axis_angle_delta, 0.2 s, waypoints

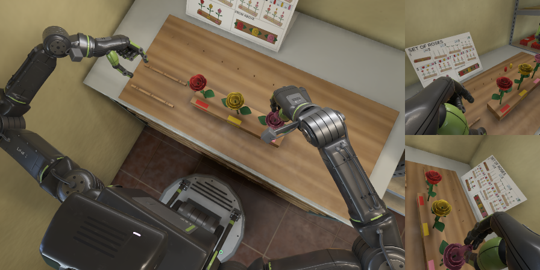R 483 -125 264, -4 4 -100, 71 71 0, 7, tips 14 35 124, 24 57 126, 6 57 125, -11 43 56, -22 42 51. L 418 315 268, -11 -52 -85, -95 30 -7, 31, tips 15 -15 125, 15 -79 126, 6 -44 74, -10 -40 66, -22 -39 59. Base. Camera 231 -142 1017, 12 22 -97, 49 -86 -14

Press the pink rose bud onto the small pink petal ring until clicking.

right position: 0.0 0.0 -0.6; rotation: 0.26 0.96 0.04 0.4; gripper: 0.0; thumb: 0.2 1.1 -0.3; index: -0.2 -0.8 -0.3; middle: 0.0 -0.4 -0.2; ring: 0.0 0.0 0.0; little: 0.1 0.0 0.1
left position: 0.1 0.0 0.0; rotation: 0.94 -0.30 -0.18 0.1; thumb: 0.0 0.0 0.0; index: 0.0 0.0 0.0; middle: 0.0 0.0 0.0; ring: 0.0 0.0 0.0; little: 0.0 0.0 0.0
base: 0.0 0.0 0.0
